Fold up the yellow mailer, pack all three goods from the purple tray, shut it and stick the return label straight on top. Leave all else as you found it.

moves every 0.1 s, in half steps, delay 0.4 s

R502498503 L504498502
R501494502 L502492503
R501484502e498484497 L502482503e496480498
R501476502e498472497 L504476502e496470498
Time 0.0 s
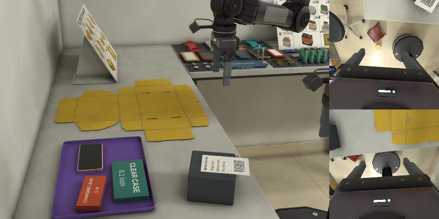C524 R543600532500600500487500599110e610565589 L588600425500600500487500599110e658508417

R502480503e499476498 L504480502e496474498
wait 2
R501498502
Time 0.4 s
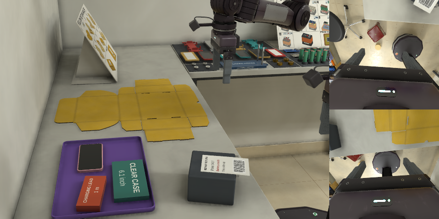C524 R542597532500600500487500599110e610562589 L588597425500600500487500599110e658505417

L501496502
hold
B501499500
B505493500
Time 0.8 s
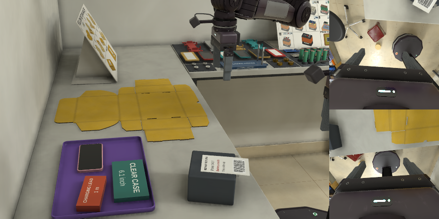C524 R543596532500600500487500599110e610561589 L589596425500600500487500599110e658504417

B512484501
B520475501
B526468501
B531461501
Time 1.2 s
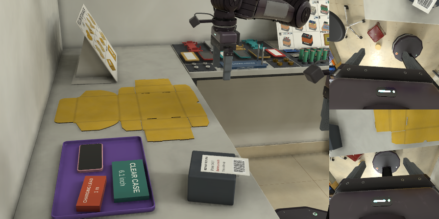C524 R542595532500600501487499599110e609561590 L588596425500600500487500599110e657504418

B536456501
B539452501
B540450502
B539450502
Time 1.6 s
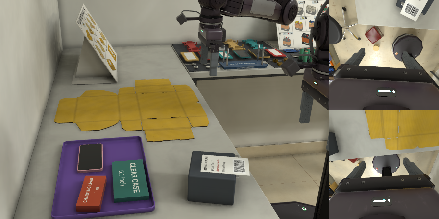C524 R529596545500600500487500599110e596561602 L575596438500600500487500599110e644503430

B538452501
B536455501
B533460502
B527466501
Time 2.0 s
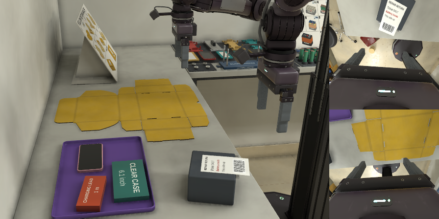C524 R509596564500600500486500599110e576561622 L555596457500600500487500599110e625504450

B521473501
B515481501
B508490500
hold
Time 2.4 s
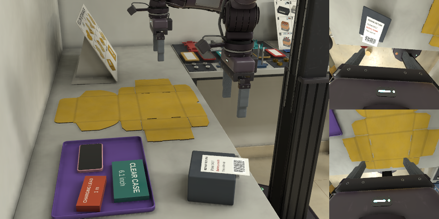C524 R491596579500600500486500599110e559561637 L539596473500600500486500599110e609504466

hold
hold
hold
hold
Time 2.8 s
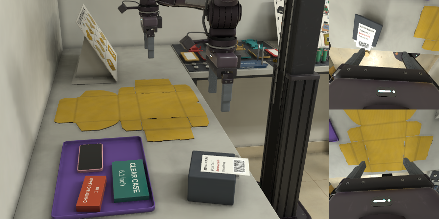C524 R487596584500600500486500599110e554561642 L534596478500600500486500599110e604505471

hold
hold
hold
hold
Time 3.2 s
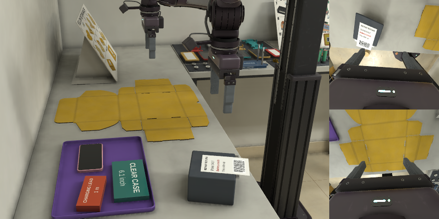C524 R487596583500600500486500599110e554561642 L535596477500600500486500599110e604504471

hold
Le500512503
Le503528508
R502498506501500502490 L500496507501500502490e503526508
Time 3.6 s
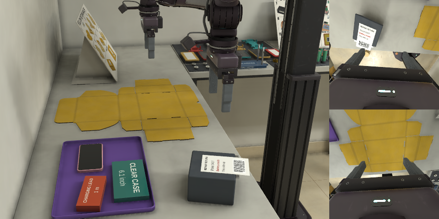C524 R487596584500600500486500599110e554561642 L534596477500600500486500599110e604504471

R503492518505496507500 L491490526505502504500e496506501
R504486531510492515500 L480482548512504506500e488496496
R513480550519488523500 L467470579520506511500e485496496
R523476564526482531500 L458458607526508513500e483502497
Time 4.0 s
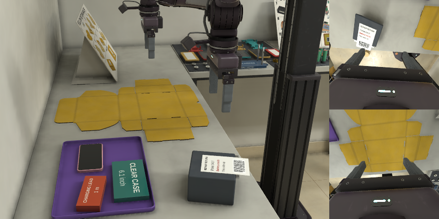C524 R487596584500600501486499599110e554561642 L534596478500600501486499599110e605509472

R536478570528474534500 L463448626531510513500e482506498
R545482571526468533500 L470442633534514510500
R546488570524462532500 L484438635536516509500
R542494568522458528500 L498434633535518508500
